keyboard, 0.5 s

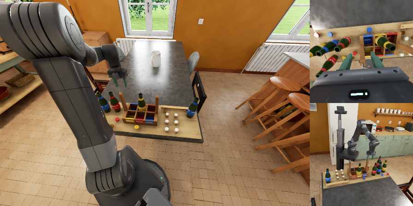R -235 455 577, 0 100 0, 100 0 -10, 56. Base. Head -49 48. Camera 763, 0 74 67, 100 0 0

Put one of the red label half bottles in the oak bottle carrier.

> a92 f38 w8
